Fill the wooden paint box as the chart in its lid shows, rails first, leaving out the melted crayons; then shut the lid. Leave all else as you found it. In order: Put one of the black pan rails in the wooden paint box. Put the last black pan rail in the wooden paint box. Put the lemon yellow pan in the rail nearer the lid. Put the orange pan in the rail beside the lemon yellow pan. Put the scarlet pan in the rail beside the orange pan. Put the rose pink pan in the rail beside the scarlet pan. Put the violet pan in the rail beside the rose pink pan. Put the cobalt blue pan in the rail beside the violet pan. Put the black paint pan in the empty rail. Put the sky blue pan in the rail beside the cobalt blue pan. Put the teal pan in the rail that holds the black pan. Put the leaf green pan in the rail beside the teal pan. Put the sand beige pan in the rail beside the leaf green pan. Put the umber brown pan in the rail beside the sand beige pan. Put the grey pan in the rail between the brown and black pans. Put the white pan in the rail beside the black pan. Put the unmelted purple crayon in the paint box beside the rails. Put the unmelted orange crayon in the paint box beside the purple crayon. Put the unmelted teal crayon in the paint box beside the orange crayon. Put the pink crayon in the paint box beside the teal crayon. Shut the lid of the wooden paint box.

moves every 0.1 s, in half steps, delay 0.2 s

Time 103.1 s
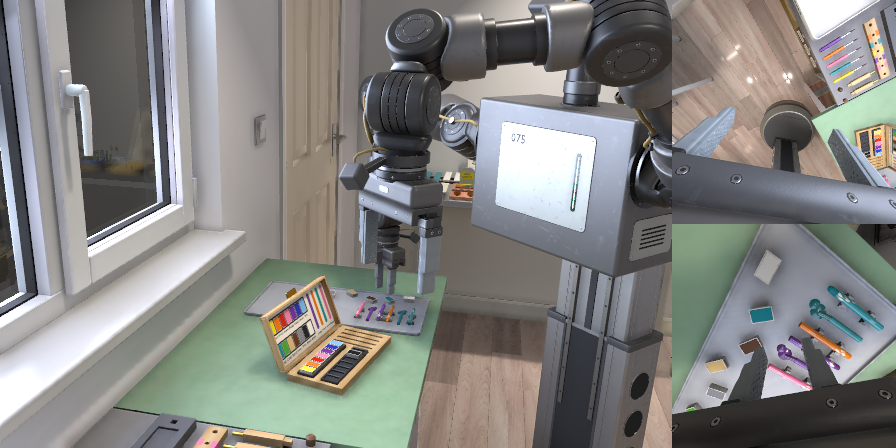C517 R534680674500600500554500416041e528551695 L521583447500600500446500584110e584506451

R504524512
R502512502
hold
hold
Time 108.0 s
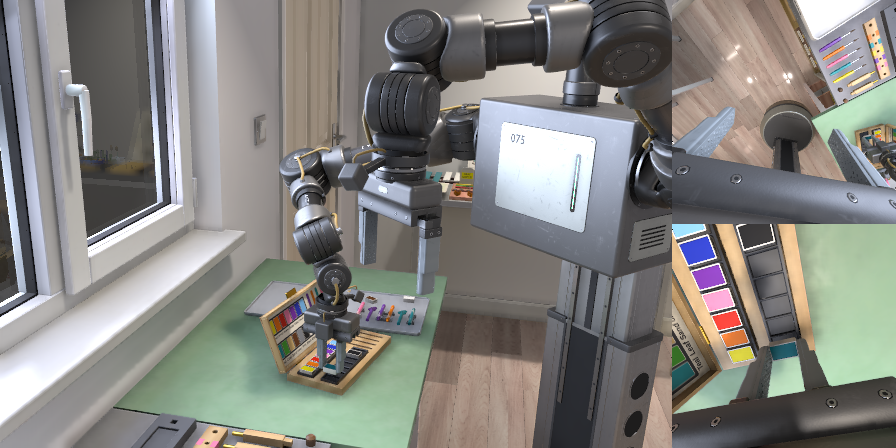C517 R499684567500600500590500457030e482590620 L521583447500600500446500584110e584506451

hold
R502502500
R504504498
R502508498
R500510500
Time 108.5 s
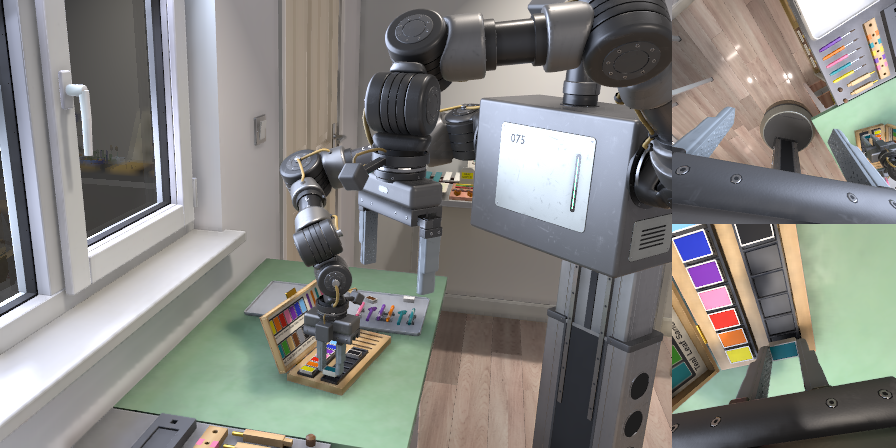C517 R499684567500600500590500457030e482590620 L521583447500600500446500584110e584506451

R500510502
R500510500
R500508500
R500506500
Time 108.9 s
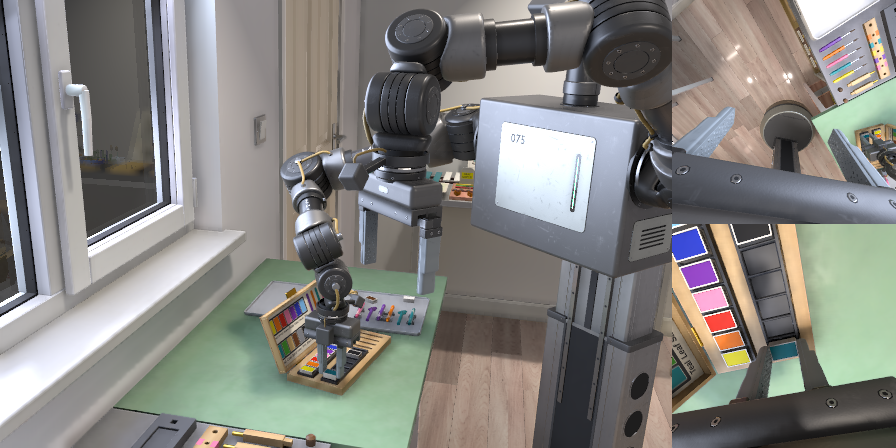C517 R499686567500600500590500457030e483591620 L521583447500600500446500584110e584506451

hold
hold
hold
R500500500500498500511
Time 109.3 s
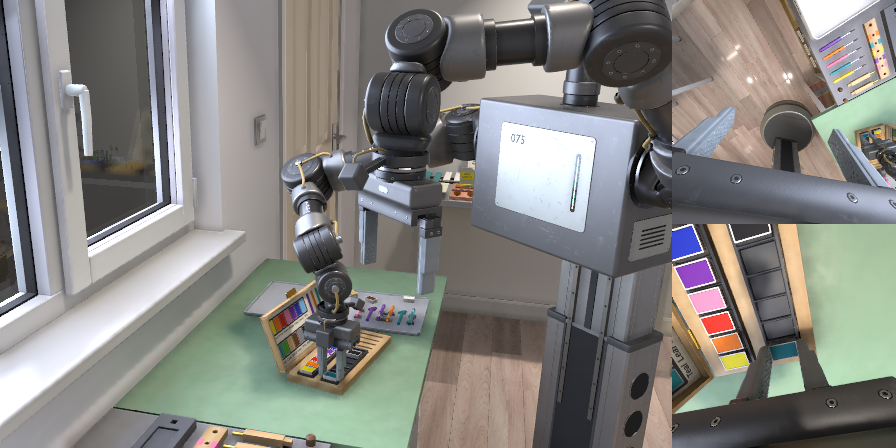C517 R499688567500600500590500457030e483592620 L521583447500600500446500584110e584506451

R500498500
hold
hold
R502494500
R500484500
